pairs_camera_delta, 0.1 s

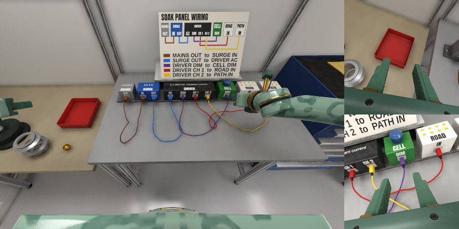R 285 -72 577, 3 -21 98, 100 1 -3, 39. L -489 -28 438, -14 -19 97, 98 -15 11, 40. Base. Head 0 52. Camera 563, 0 -62 -79

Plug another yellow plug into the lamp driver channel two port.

R: position x=+48 y=+5 z=-34 rotation rx=+0.0 ry=+1.2 rz=+1.6 | L: position x=+0 y=+0 z=+0 rotation rx=+0.0 ry=-0.1 rz=+0.0 | base forward=+0 left=+0 turn_left=+0.0
